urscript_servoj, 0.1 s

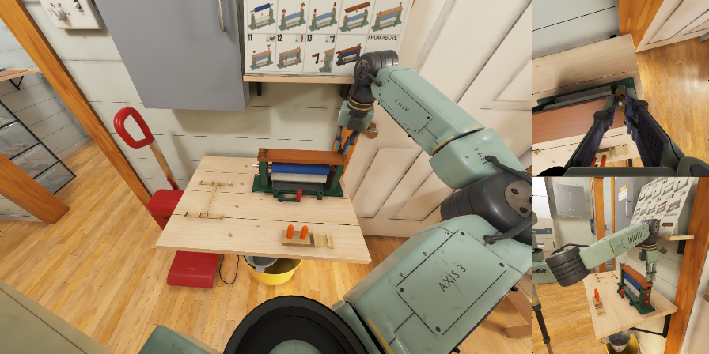R joints 46 106 -76 81 -79 98 34, 813 -28 192, 13 4 -99, 6 -100 -3, 15. Torso joints 604. Base. Head 21 43. Camera 233 30 539, 68 26 -69, 36 -93 0
servoj([0.8047, 1.8499, -1.3307, 1.4052, -1.3780, 1.7172, 0.6004])
rq_move(224)
set_torso([0.604])
set_base([0.000, 0.000, 0.0000])
set_head([0.3685, 0.7576])

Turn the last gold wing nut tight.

servoj([0.8055, 1.8569, -1.3393, 1.4012, -1.3655, 1.7108, 0.7555])
rq_move(231)
set_base([0.000, 0.000, -0.0001])
set_head([0.3666, 0.7556])
